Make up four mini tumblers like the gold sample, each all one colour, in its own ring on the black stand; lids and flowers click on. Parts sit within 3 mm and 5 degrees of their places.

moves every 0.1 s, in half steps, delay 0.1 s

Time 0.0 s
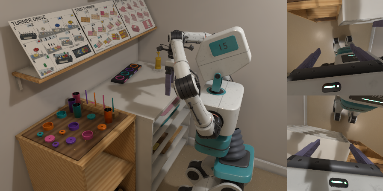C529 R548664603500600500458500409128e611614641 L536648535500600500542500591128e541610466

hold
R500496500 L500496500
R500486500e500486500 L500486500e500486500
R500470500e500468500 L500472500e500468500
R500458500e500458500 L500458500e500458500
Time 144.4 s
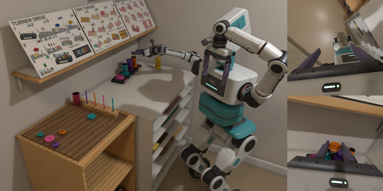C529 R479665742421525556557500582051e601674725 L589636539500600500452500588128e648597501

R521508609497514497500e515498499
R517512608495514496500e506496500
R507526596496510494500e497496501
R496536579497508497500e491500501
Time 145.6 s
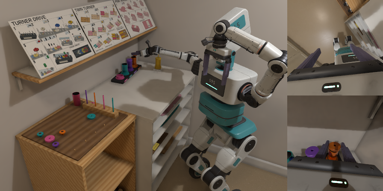C529 R476684780430531564567500574051e597675725 L589636539500600500452500588128e648597501

hold
R491506507
R485514514
R488518511
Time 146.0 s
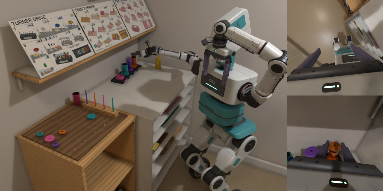C529 R474685782430531564567500574051e595674725 L589636539500600500452500588128e648597501

R495518502
R500518500
R500518500
R500516500e501512498
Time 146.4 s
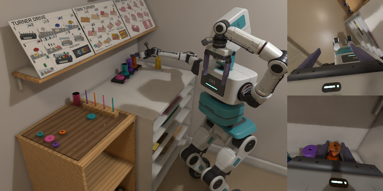C529 R474689782430531564567500574051e595675725 L589636539500600500452500588128e648597501

R500516500
hold
R501514503
R501508503
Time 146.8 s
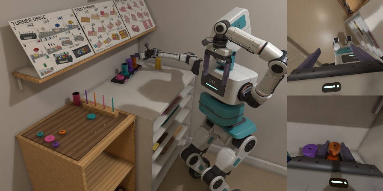C529 R474689782429530564567500574051e595677725 L590636539500600500452500588128e648597501

R501500503
hold
hold
R502502501500500500500
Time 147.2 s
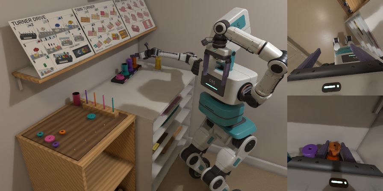C529 R474689782430531564567500574051e595676725 L589636539500600500452500588128e648597502

hold
hold
hold
R499508502
R499514502
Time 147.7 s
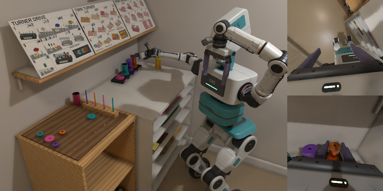C529 R474689782429530564567500574051e595676725 L589636539500600500452500588128e648597502

R500520500
R499524502
hold
hold
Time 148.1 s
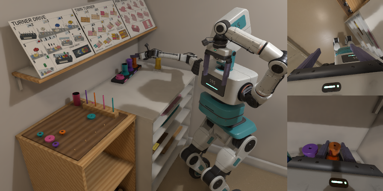C529 R474689782429529564567500574051e595677725 L590636539500600500452500588128e648597501

R501518503
R501512503
R501506504
R499502502
R499500502
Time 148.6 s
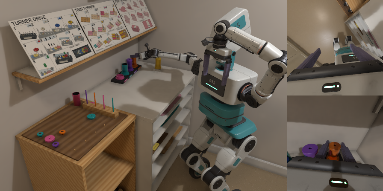C529 R474689782429530564567500574051e595676725 L589636539500600500452500588128e648597501

hold
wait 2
R500500500500500500517
hold
hold
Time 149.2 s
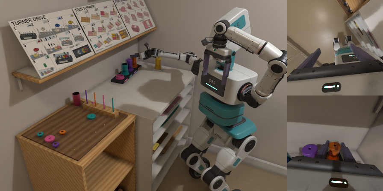C529 R474689782429531564567500574051e595675725 L589636539500600500452500588128e648597502

hold
hold
R500500500
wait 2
R506482494e504502499
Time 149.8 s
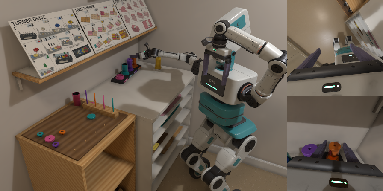C529 R474689782429531564567500574068e595675725 L589636539500600500452500588128e648597502

R512462485e511498500
R511450468500498500500e515492501
R508448448500494500500e515492501
R503446427502490501500e513494500
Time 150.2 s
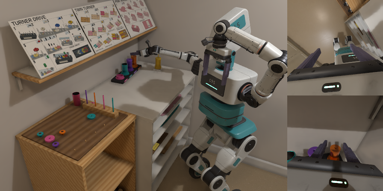C529 R476679775428531562565500576068e598674725 L589636539500600500452500588128e648597501

R498448410501488503500e513494500
R493452400501486503500e502494501
R488456396502484501500e497496501
R484462395502484501500e487494502
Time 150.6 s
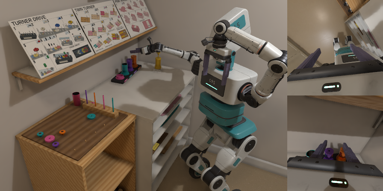C529 R475668754421529555557500582068e599673725 L589636539500600500452500588128e648597501

R482468394501484503500e478494501
R479474391499484502500e474494501
R475478390499484502468e468492501
R473484391499482502500e460492501
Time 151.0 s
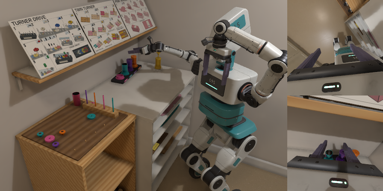C529 R471662729415527545547500588068e593672725 L589636539500600500452500588128e648596501

R471490390502482501500
R469496389502482501500
R468496391499482502500
R468502391499482502500
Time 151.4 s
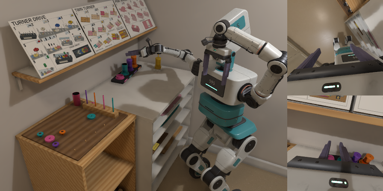C529 R464661705409526533534500594036e582669725 L589636539500600500452500588128e648598502

R467502389501482503500
R467504389501482503500
R468504391501480503500
R468506391501480503500
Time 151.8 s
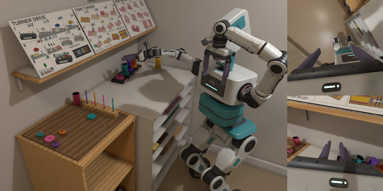C529 R457661680405524520521500598036e568665721 L589636539500600500452500588128e648598502

R469506389499480504500
R466510391499480504500
R466512393501480504500
R466518393501480503500e442488465
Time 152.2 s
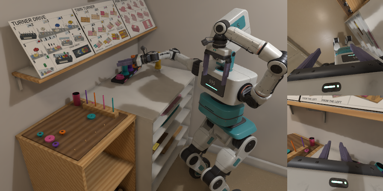C529 R450664656403522506506500600036e554663715 L589636539500600500452500588128e648598502

R466522393501480504500e444488459
R464526396501480504500e444490459 Le501498498
R462532398499480504500
R461532399499482504500
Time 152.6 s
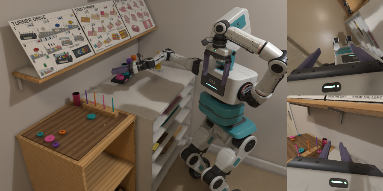C529 R442669632402519492492500600036e542661705 L589636539500600500452500588128e648597501

R462538402499482504500
R462540404499482504500
R461542406501484504500
R464540411501484504500
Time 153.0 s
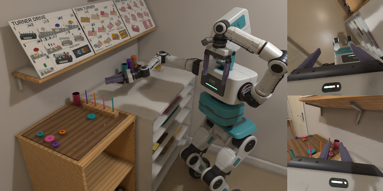C529 R433678611403516479479500598036e531663692 L589636539500600500452500588128e648597501

R467536420499486502500e467510448
R474526440499490502500e475504457
R483518458499492502500
R490510475
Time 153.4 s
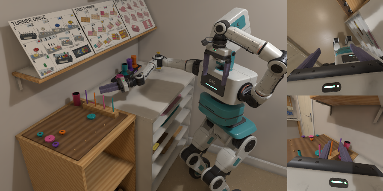C529 R428684597405515472472500596036e525665684 L589636539500600500452500588128e648597502

R494504487
R498502495500498500500
hold
hold
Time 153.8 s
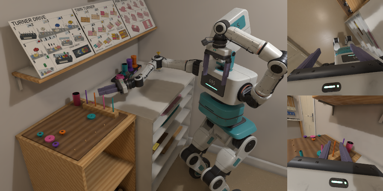C529 R427685594406514470470500595036e524666681 L589636539500600500452500588128e648598502

hold
R487506495
R475512493
R471518492
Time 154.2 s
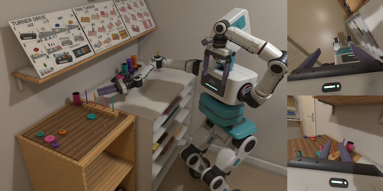C529 R424686594406514470470500595036e523666679 L589636539500600500452500588128e648598502

R474520491
R481518493
R489512496
R496504501
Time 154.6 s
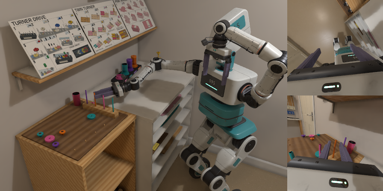C529 R419690592406514470470500595036e522668676 L589636539500600500452500588128e648598502

R500502500
R500500500500500500464
hold
R500500500
hold
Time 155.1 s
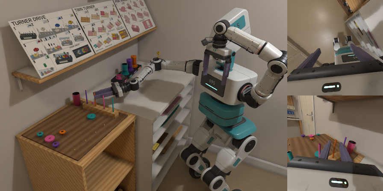C529 R419690592406514470470500595033e522668676 L589636539500600500452500588128e648598502

hold
hold
hold
hold
R500480500
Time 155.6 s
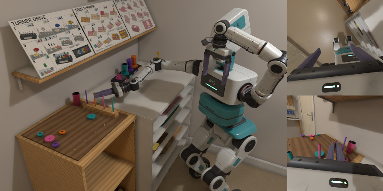C529 R419690592406514470470500595006e522668676 L589636539500600500452500588128e648598502

R500458500
R501438503
R503428510499502502500
R507428528499504502500
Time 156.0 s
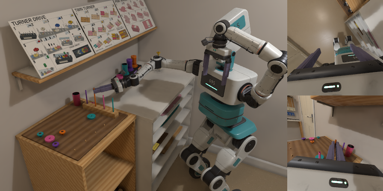C529 R420678593405514470470500595006e522663677 L589636539500600500452500588128e648598502

R515436548499506502500
R523450574499512504500
R528462590498514506500
R531470600498516506500
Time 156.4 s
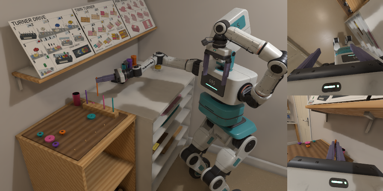C529 R424666608403511478477500597006e528660688 L589636539500600500452500588128e648598502

R533478605498516506500e545496565
R532482607500516506500
R532486607500516506500
R532488607500518506500
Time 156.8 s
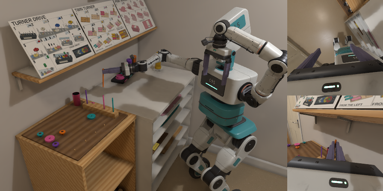C529 R432662632401507489489500599006e539661702 L589636539500600500452500588128e648597501

R532490607500518506500
R533490605501516504500
R532490607501516504500
R534492607501518504500
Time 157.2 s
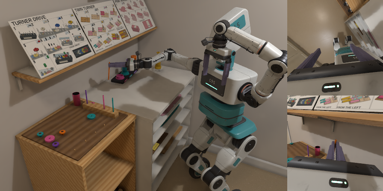C529 R439659655400503502502500600006e552663713 L589636539500600500452500588128e648597501

R535492606499518504500
R533492605499516504500
R532492607501516504500e569514526
R534494607501518503500
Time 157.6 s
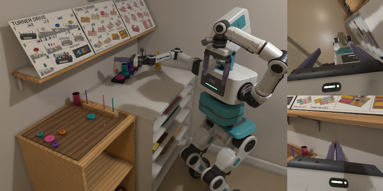C529 R447658679401500515515500599006e568665721 L589636539500600500452500588128e648597501

R535494606501518503500
R535494606501518503500
R534492607499518502500e563510514
R532494607500518500500e558512510
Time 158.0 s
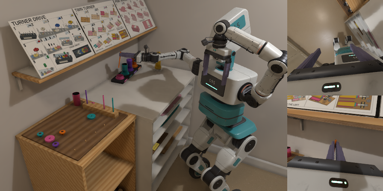C529 R454656703404498528528500596006e582667725 L589636539500600500452500588128e648598502

R532494607500518500500e553510506
R534494607500518500500e550504503
R534496607501518498500e548504502
R533498605499518497500
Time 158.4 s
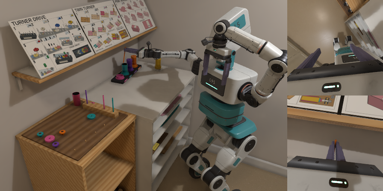C529 R462655727408498540540500592006e593668726 L589636539500600500452500588128e648596501

R532498607499518497500
R532498609497518497500
R530500608496518494500e523494500
R530502608496520492500e513490500
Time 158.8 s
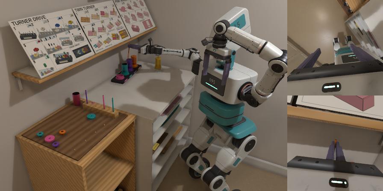C529 R468655748414501551551500586006e599667726 L589636539500600500452500588128e648596501

R529502605494520492500e504482501
R525502598494518492500e499480502
R522500588494516492500e494480500 Le498498499
R516502569494514494500e494484500
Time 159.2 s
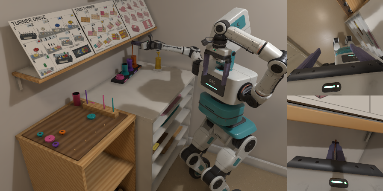C529 R474655773423510563563500577006e600662726 L589636539500600500452500588128e648597501

R511502548496510494500e489490500
R505500527497506497500e494492500
R503500516e500496500
R502500507
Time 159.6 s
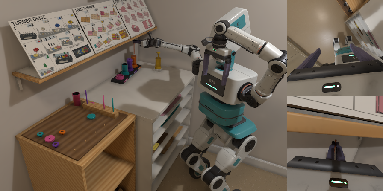C529 R476656780426514566567500574006e598661726 L589636539500600500452500588128e648597501

hold
hold
hold
R496514505
R490526509
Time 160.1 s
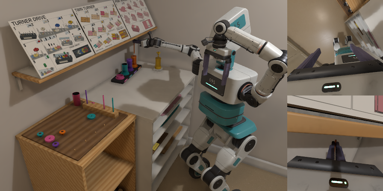C529 R476656781426514566567500574006e598661726 L589636539500600500452500588128e648597501

R491528507
R497524503
R501520498
R501518498
